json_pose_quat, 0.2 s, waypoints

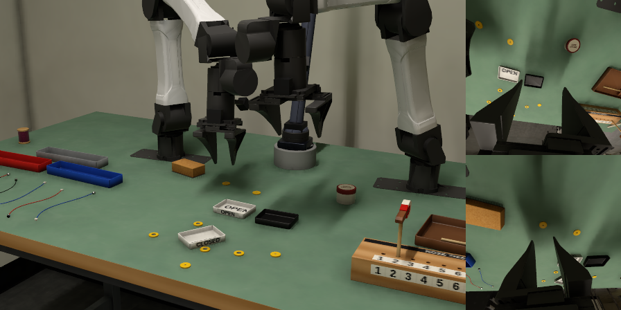R 193 -100 58, 15 3 -99, -14 99 0, 36. L 264 84 158, 1 5 -100, 3 100 5, 75. Camera 1360 395 467, -88 -36 -30, -38 93 0
{"right": {"position": [0.193, -0.100, 0.058], "rotation": [0.078, -0.068, 0.995, 0.008], "gripper": 0.036}, "left": {"position": [0.264, 0.084, 0.158], "rotation": [0.003, 0.016, 1.000, 0.025], "gripper": 0.075}}

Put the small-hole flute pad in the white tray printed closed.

{"right": {"position": [0.191, -0.100, 0.047], "rotation": [0.085, -0.072, 0.994, 0.008]}}
